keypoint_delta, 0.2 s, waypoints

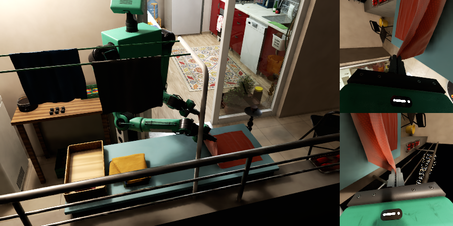R 264 983 1127, 82 55 12, 50 -81 29, 2. L 196 986 1392, 80 56 21, -54 83 -13, 2. Base. Camera 2013, 0 58 82, 100 -1 0

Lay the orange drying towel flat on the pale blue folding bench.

R479522493507490507502497504 L478525494510484502504490501 B500500500
